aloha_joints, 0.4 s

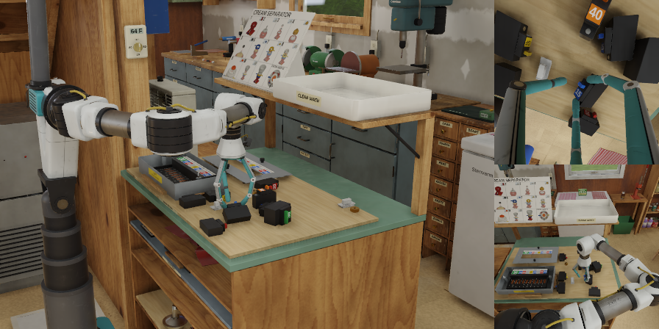R joints 101 75 -100 110 -88 87 -50, 443 -335 927, 0 2 -100, -10 -99 -2, 46, tips 0 -28 198, 27 13 199, -27 14 199. Torso joints 332. Base. Camera -300 -1802 1558, 46 84 -30, 88 -48 -1
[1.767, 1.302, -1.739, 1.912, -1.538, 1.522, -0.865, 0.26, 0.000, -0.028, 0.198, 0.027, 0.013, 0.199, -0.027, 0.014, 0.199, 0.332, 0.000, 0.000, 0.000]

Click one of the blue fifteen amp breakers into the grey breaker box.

[1.734, 1.443, -1.707, 1.838, -1.398, 1.450, -1.089, 0.17, 0.000, -0.028, 0.198, 0.022, 0.013, 0.198, -0.022, 0.013, 0.198, 0.332, 0.000, 0.000, 0.000]
